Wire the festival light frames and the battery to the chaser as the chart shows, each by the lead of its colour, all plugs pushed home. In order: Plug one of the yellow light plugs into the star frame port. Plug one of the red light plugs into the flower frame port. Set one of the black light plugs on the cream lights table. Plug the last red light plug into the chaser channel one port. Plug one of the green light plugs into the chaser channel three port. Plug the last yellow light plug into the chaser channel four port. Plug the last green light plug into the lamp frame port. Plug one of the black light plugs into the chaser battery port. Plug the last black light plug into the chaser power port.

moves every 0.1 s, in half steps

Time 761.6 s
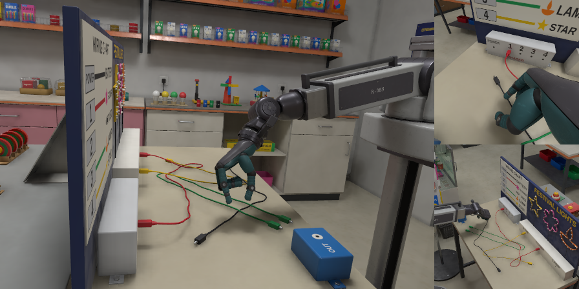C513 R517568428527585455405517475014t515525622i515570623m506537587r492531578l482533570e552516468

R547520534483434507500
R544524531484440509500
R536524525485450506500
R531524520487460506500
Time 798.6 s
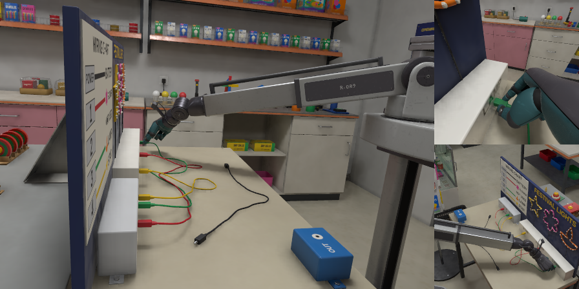C513 R431575575444582488479500598000t517538621i516561622m507532569r492529563l483531556e490529548

R495500497t500501500i500501500m500501501r500500501
Rt500499500
hold
Rt501499499i500501500
Rt501498499i500502500
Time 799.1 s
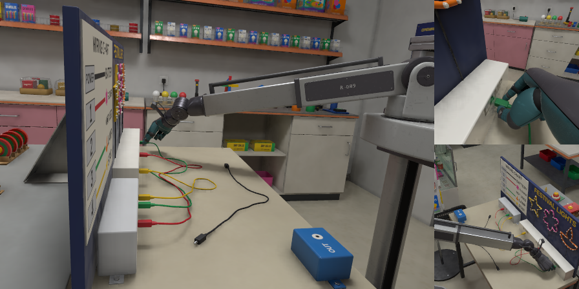C513 R430575575444582488479500598000t517536621i516564622m507533570r493529564l483531557e490529548

Rt500492500i499506501m500500505r500500503l500500504
Rt499489501i499509500m500501506r499500503l500500505
Rt498491501i499506500m499502511r499501509l500501509
Ri500502500m499502506l500501505
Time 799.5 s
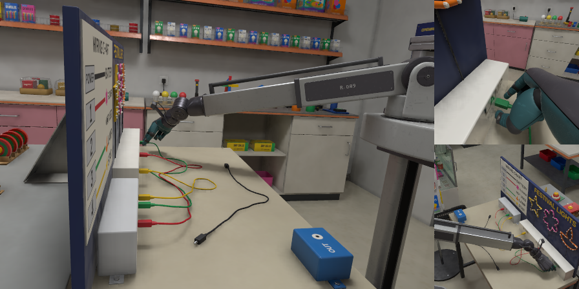C513 R430575575444582488479500598012t516526621i515571623m507534579r492529571l482531563e490529548

R504490501i500499500m499502509r500501504
R518474503r500501503l500500505
R537458500500498500500m500501505r500501504l500501506
R558450492500496500500r500501503l500500504
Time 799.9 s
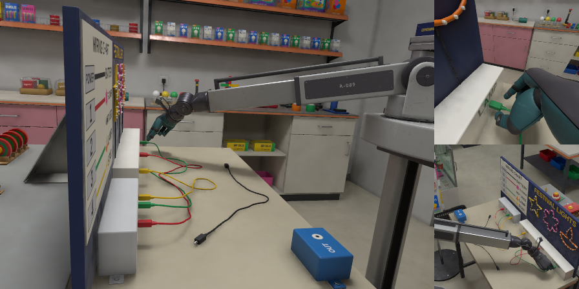C513 R434570575444582488478500598013t515525621i515570623m506536586r492530576l482531568e494525548

R565458465500494500500r500501502l500501502
R559480423500488500500l500501502
R548496391500484500500
R545502379500484500500
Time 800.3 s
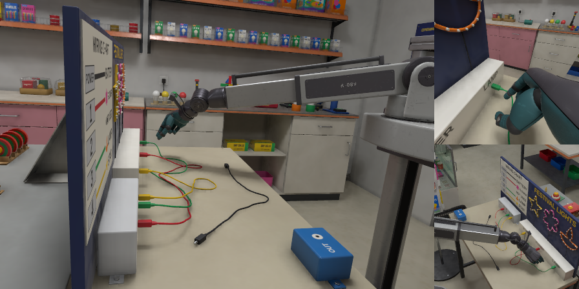C513 R447564562445582484471500596013t515525621i515570623m506536586r492532578l482532570e508520538

R543504380500484500500
R543504382500482500500
R541504382500482500500
R543506380500482500500
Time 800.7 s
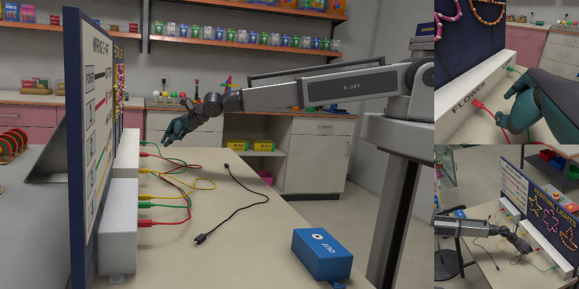C513 R456565537447582478460499592013t515525621i515570623m506536586r492532578l482532571e520520520

R543506380498482501500
R543506382498482501500
R543504380500482500500
R541504380499482498500
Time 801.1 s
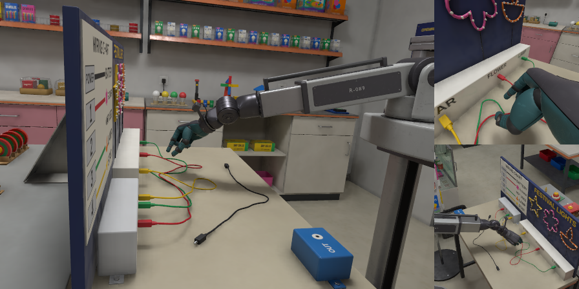C513 R467565508450581471448498585013t515525621i515570623m506536586r492532578l482532571e531521503

R541506382498480499500
R541508382498480501500
R541508380498480501500
R540506378499480498500
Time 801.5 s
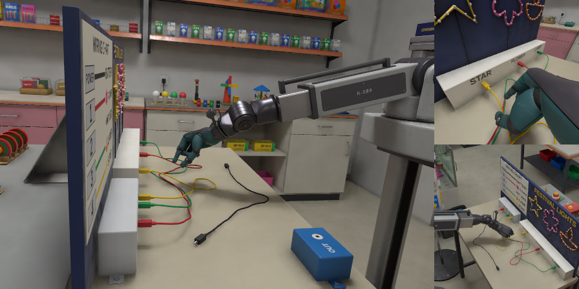C513 R476567483454581464437498577013t515525621i515570623m506536586r492532578l482532571e541521487

R541508382499480498500
R541508382498480499500
R543510380498480499500
R543512380498480499500
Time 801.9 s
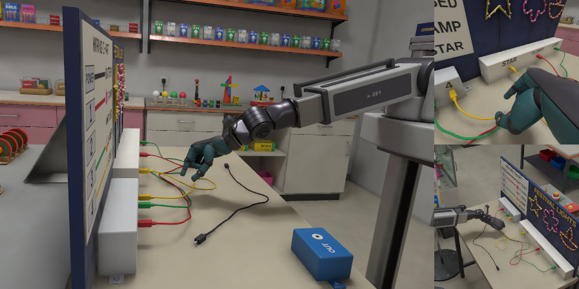C513 R486568458460581458427499568013t515525621i515570623m506536586r492532578l482532571e549522472

R541514380500480500500
R541516380500480500500
R539518387499482498500
R537520396497484497500
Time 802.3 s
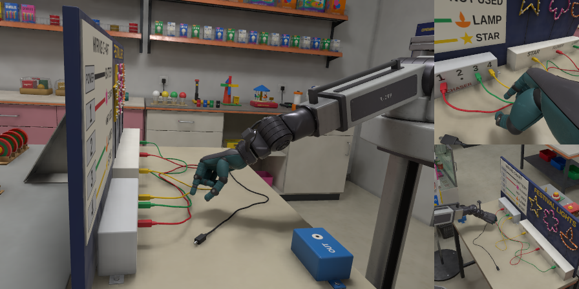C513 R495571434465582454419498558013t515525621i515570623m506536586r492532578l482532571e556524456

R532520408499484496500
R526520424499486498500
R519516443499490498500
R513512459499492498500
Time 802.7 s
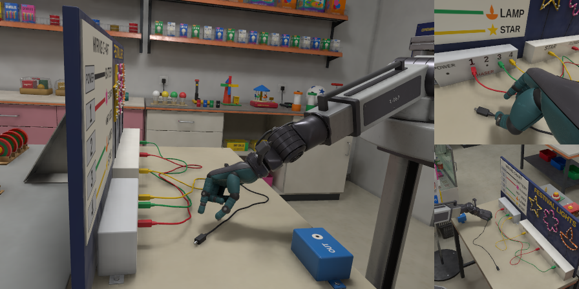C513 R501575419470582451414500551013t515525621i515570623m506536586r492532578l482532571e560527445

R507506475
R502502491
hold
R498500501
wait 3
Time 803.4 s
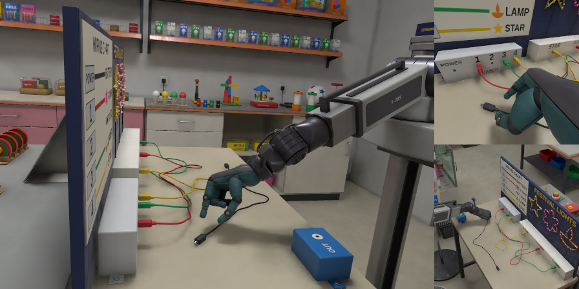C513 R501575417471582451413500550013t515525621i515570623m506536586r492532578l482532571e560528443

R497502503
hold
hold
hold
R491510492t499502501i500498500
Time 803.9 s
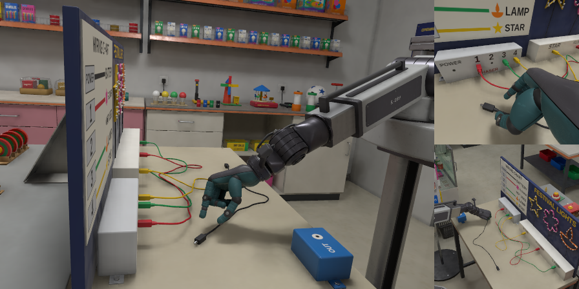C513 R501576417471582451413500550013t515525621i515570623m506536586r492532578l482532571e560528443

R484522480t500503500i501494500l501500500
R480530472t500508498i501489498m500499497r500499497l501499498
R483532476t500502500i500498500m500500501r499500500l501500500
R486530481l500500501
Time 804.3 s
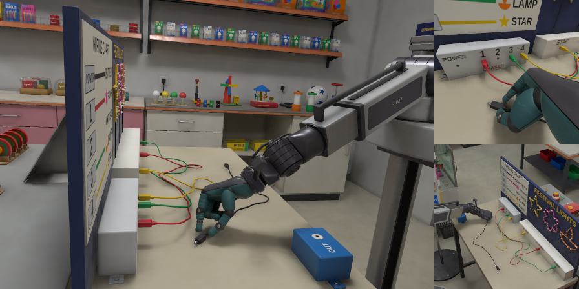C513 R498582411471582451413500550005t515530621i516563622m506536586r491531577l482532570e556533439

R490524488t500501500i500499500m500500501r499500500l500500501
R495512495t500500501i500502500m500501500r500500501l500500501
Rt499501500i500499500r501500500
Rt499506499i501494499m500500498r500499498l501500499
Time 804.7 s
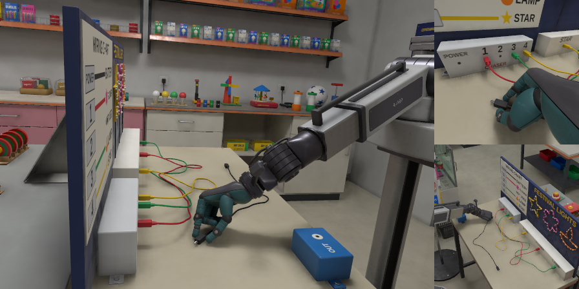C513 R497584410472582450413500550005t516530621i515564623m506536586r492531578l481532571e555535437

Rt500511497i502488497m500498496r500499496l502499496
Rt500515495i502485496m500498496r500499496
Rt500513496i502488497m500498496r500499496l502500496
Rm500498496r500499496l502500496
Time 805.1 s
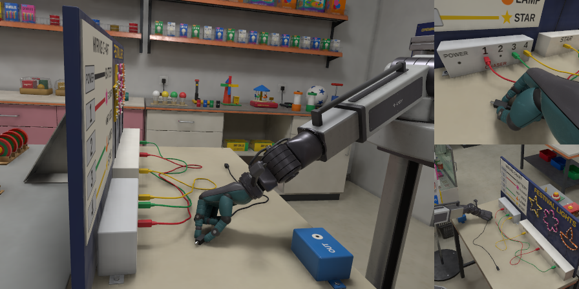C513 R497584410472582450413500550000t517534621i516559622m506534582r492530575l483531566e555535437

R499494504t500513496i502488496m500499496r500499496l502500496
R499484504t500515496i502486496m500499496r500499496l501499496
R500470506t500512496i502489496m501499496r500499496l500499496
R500464506t500507498i501493498m501499496r500499496
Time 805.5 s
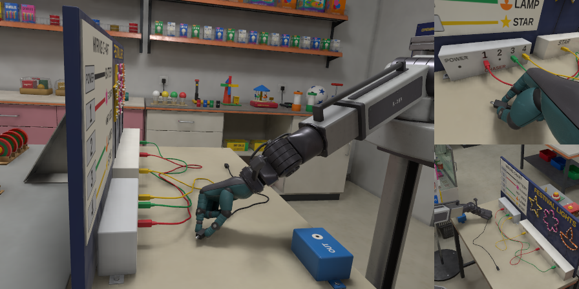C513 R497580411471582451413500550000t516534622i517558622m507533577r492529570l483530560e556533437

R502468506t500506498i501495499m500499496r500499496l500501498
R501478504m500500497
R499486502r500500498l500501500
Rr500501498l501500501
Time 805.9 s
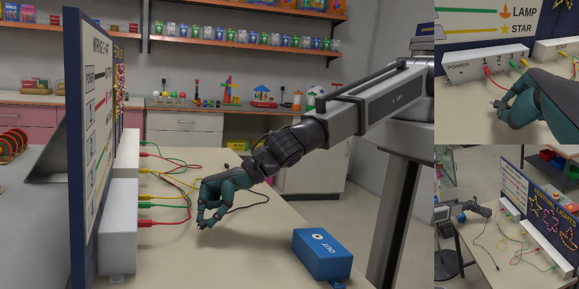C513 R498575411471582451413500550000t516534622i517559622m507532573r492528567l483531559e556528438

hold
hold
R512488497509494504500
R527474492523484506500
R544462487536474511500t501508498i500495499m500500501l500500502
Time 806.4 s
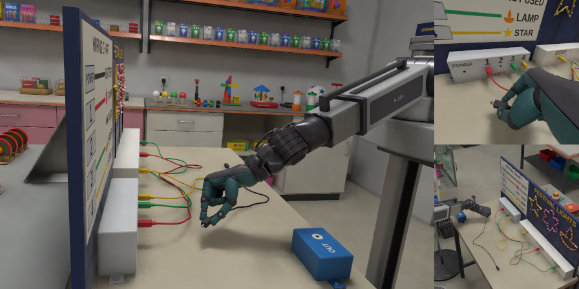C513 R500573411472585456411494545000t516534622i517559622m507532573r492529567l484531559e559526437

R556456484547468512500
R565456480553464512500t502509497l500500501
R569462478555464511500t502510496i501493498m500500499r500500497
R569470478555464511500t502511496i501491498m500500498l501500499
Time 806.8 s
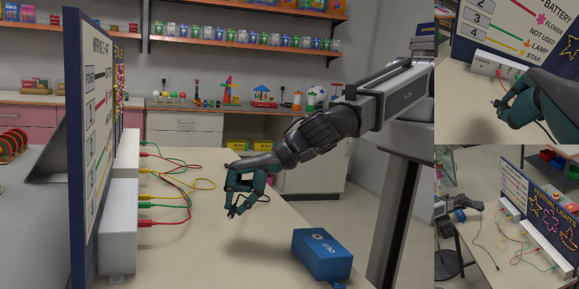C513 R512565408472594479405476520000t516534622i516559622m507532574r492529567l483531559e572518432

R567474479555464511500t501512496i502488497m500500497r500500497
R565478480555464509500t501512496i502486496r500500497l501500499
R565480480554464508500t501514495i502486496m500500498
R567482481554466508500t501515494
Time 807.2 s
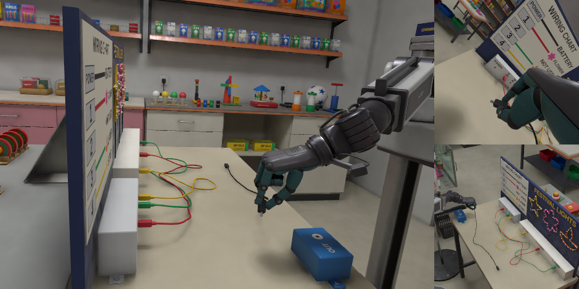C513 R528559404465593513408468478000t517535622i516558622m507532571r493529565l483531557e585514426

R569484480557466509500r499500498
R571484478558464508500
R571486478558466508500
R573490477557468509500
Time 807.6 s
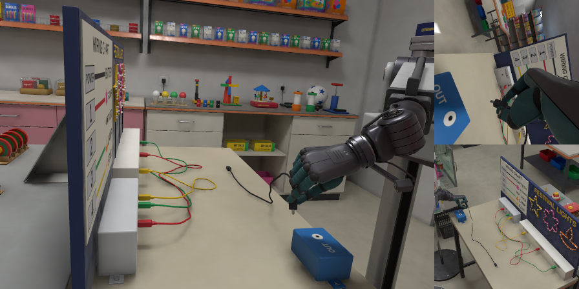C513 R543555401452578539420479444000t517535622i516558621m507532570r492529565l483531557e600513420

R569496478554470508500
R553514483543478504500
R534534488528486503500
R517542495515494500500
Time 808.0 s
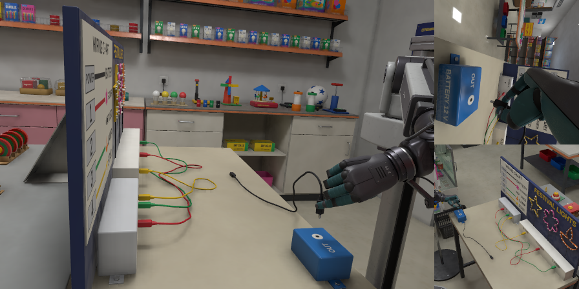C513 R554557397440561552432495427000t517535622i516558621m507532570r492529565l483531557e611517415

R504534499
R498520501
Rt501513495i502490497
R499502502t501509497i501495499
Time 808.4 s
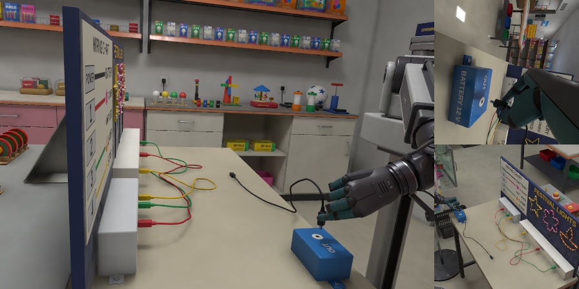C513 R555562397440560553432497427000t517535622i516558622m507532570r492529565l483531557e611521414

Rt500507498i500496499m500500501
Ri500494499m500500502r500501499l500500502
Rt500506498m500500503r500501500
Rl501500503
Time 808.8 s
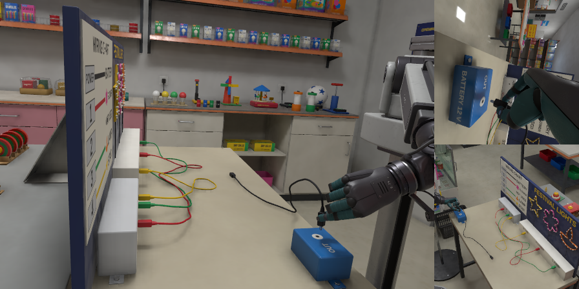C513 R555562397440560553432497427000t517535622i516560622m507532572r492529565l483531558e611521414

hold
hold
R494508502506498498500
R493516504512498499500
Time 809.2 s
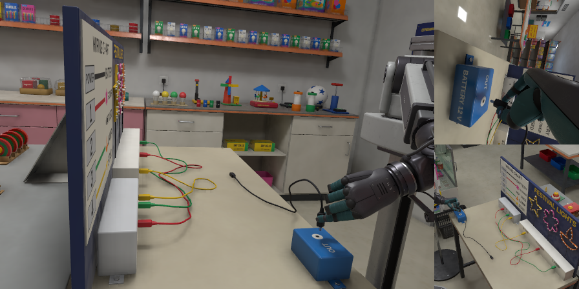C513 R555563397440559554432500426000t517535622i516559622m507532573r492529566l483530559e611522414

R493518504514500498500
R495516504512500499500
R496512501508500500500
R496510501
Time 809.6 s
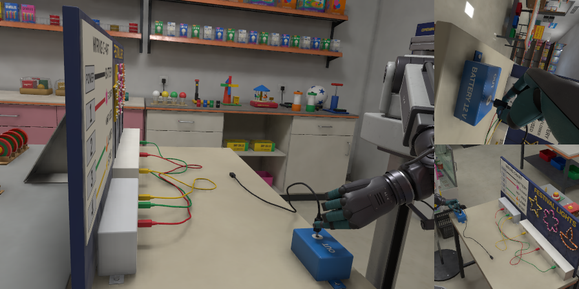C513 R554566398440555559432505427000t517535622i516559622m507532573r492529566l483530559e610525412

R498510501
R499508502496500501500
R499506502
R499506502498500501500t501508497r499500499
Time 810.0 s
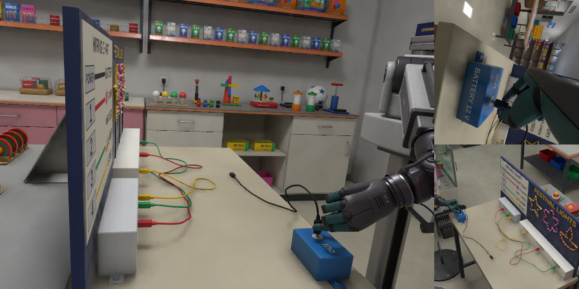C513 R554567398440555558432504426000t516535622i516559622m507532573r492529566l483530559e610526412

Rt502509497i501492498r499500498l501501500
Rt502511496i501490497m500500498
Rt503512496i502489497r500500497l501500499
Rt503513495i502487496m500500498
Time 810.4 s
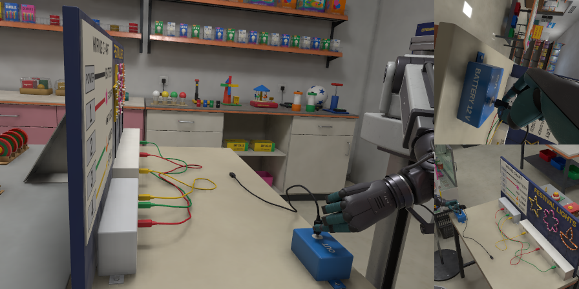C513 R555567398440555558432503426000t515535621i516559622m507532572r492529565l483531558e610527412

R497504503499500502500t504518492i503482494
R501506502499500511500t506529485i506470487m500500501r499500499l501500501
R502508501501500516500t507535479i508464481m500500501
R502508501499500513500i508463481m500500499
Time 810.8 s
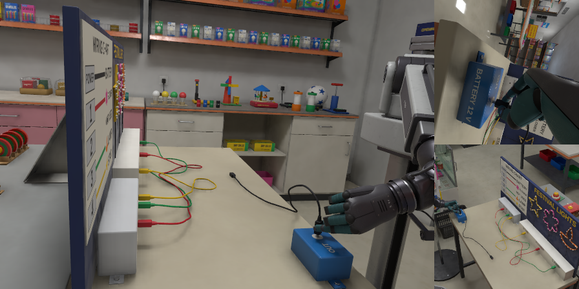C513 R555568398436550558432498426000t515537621i516559622m507532572r492529565l483531557e612529412

R499508502498500507500t507535479l501500500
R497510505495500505500r500500498
R499512504493500506500i508462480
R499514504493500506500
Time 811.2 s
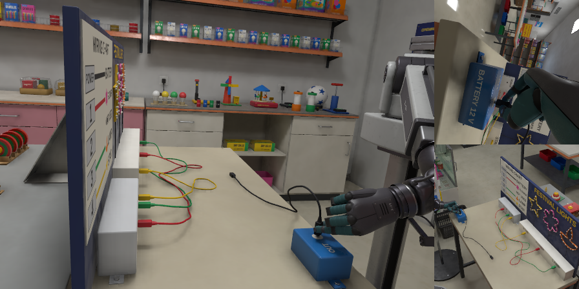C513 R555569398433549556433492426000t514538620i516560622m507533570r492529564l483530557e614532413

R497516505493500504500
R497518505495502504500
R495516505t510532480
hold
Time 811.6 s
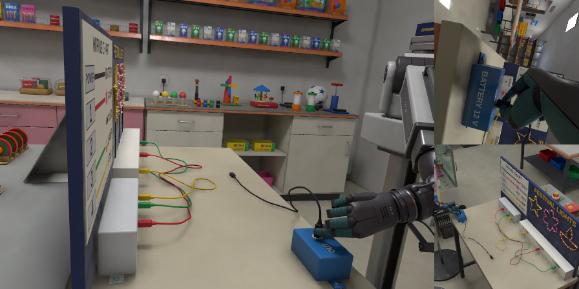C513 R556570398432548555433488427000t513539620i516560622m507533570r492529564l483530557e615535413

R495512505499500498500i508462481
R495506504503500495500t507532482i508461480
R494502502506500492500
R494498500508500491500
R494496500508500491500
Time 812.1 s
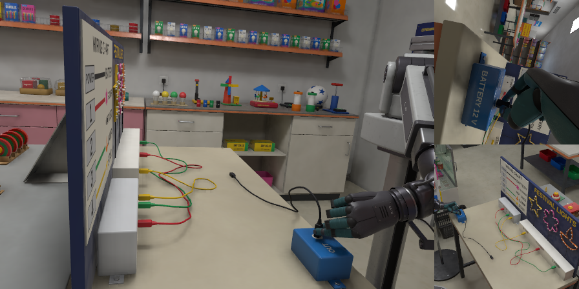C513 R555570398433549556432493427000t513538620i516560622m507532570r492529564l483530557e614533412

Rt507533480
hold
hold
Rt503519492i504480493r500500499l500501500
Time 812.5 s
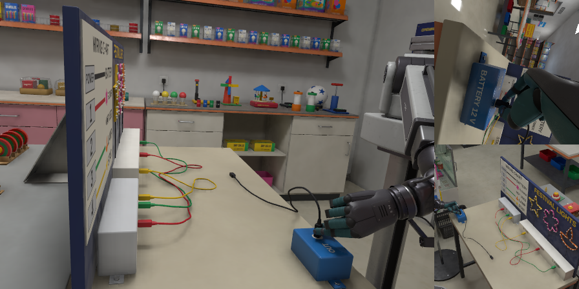C513 R555569398435549557432496427000t514537621i517559622m507532570r492529564l483530557e613532412

R497504503t499500500i499500500r500500501l501500500
Rt500499500i498500500r500500501l500500501
Rt499499500i495500500r499500500l500499500
Rt501500500i499500500r500500499
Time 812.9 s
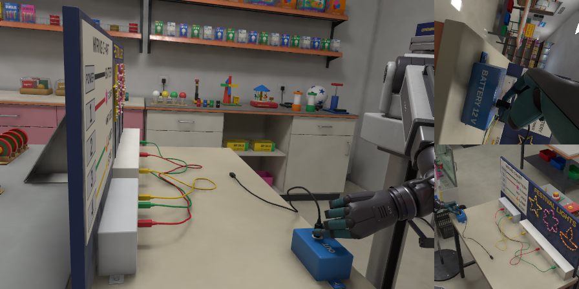C513 R555570398435549557432496427000t514535621i516561622m507532570r492529565l482530557e613533412

R498500501t501500499
R498500501t501496500i499504501m500500501r500500501l501500501
Rt501491500i498509501m500501508r500499505l500501505
Rt501489501i499510501m499501511r499501510
Rt500493501i499505500m499502510l500501510
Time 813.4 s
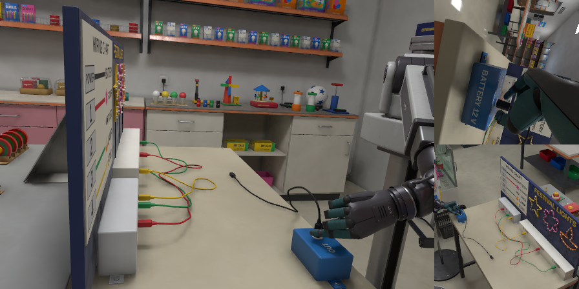C513 R555570398435549558432496427011t515526621i515570623m507533579r492529571l482531561e613533412

Rt500498501i500501500m499502506r499502507l500501507
R503498497m500503505r500502505l500502507
R517490485m500501503r500501503l500501505
R531478477500502500500m500501503l500501502
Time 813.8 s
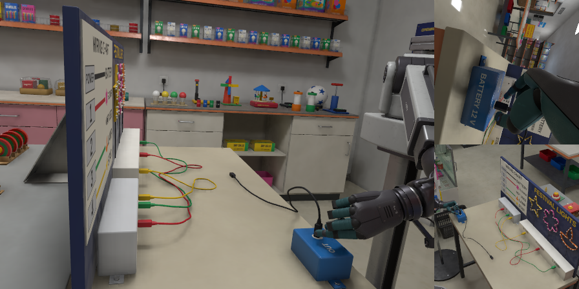C513 R558568396435549558432496427013t515525622i515570623m506536585r492531578l482532569e615532411

R543460477496510499500l500500502
R543448498492520500500
R527452551487538504500m500500501
R507458598481556507500
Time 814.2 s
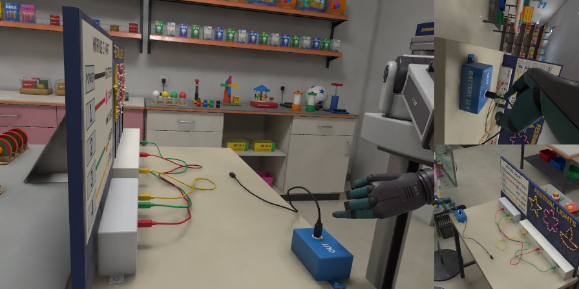C513 R566559401446553565419489442013t515525622i515570623m506536586r491531578l482532570e621525408

R494464618478564510500
R486468620477566513500
R479472616477568515500
R471476612478570517500
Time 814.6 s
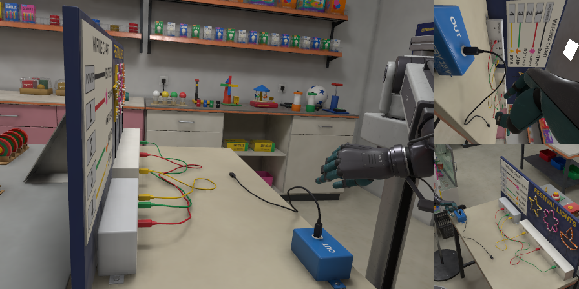C513 R564553423470561574405476482013t515525622i515570623m506536587r491531578l482532570e614519415

R467480605478568517500
R466484601480566518500
R465486597481562520500
R463490598482562524500
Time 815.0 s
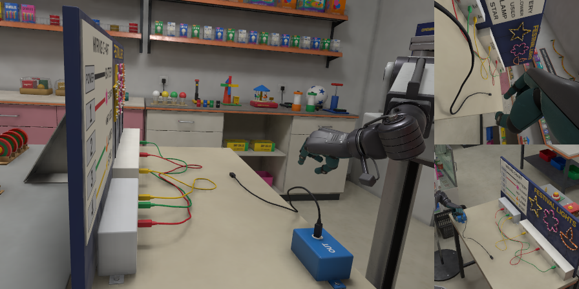C513 R558550446499572569414464536013t515525622i515570623m506536587r491531578l482532570e599515422

R463494596482558526500
R463500596482556526500
R463504596485554527500
R465510597486554531500
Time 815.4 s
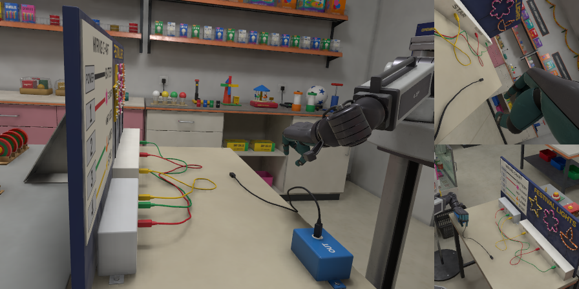C513 R552550465510581557444457571013t515525622i515570623m506536587r491531578l482532570e584514434

R465514597488552532500
R466516599490552532500
R465520597490550532500
R466522599491548534500
